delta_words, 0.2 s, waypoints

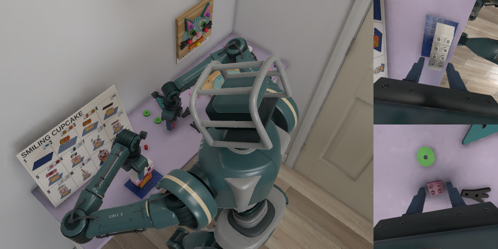R -59 1305 966, -1 100 0, 36 0 93, 48. L -185 1206 665, 0 100 -1, 78 -1 -63, 50. Base. Camera 1322, 0 81 59, 100 0 0

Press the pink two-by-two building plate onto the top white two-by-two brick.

R down 3 tipaway 0 close 40 L right 0 tipaway 0 B500500500
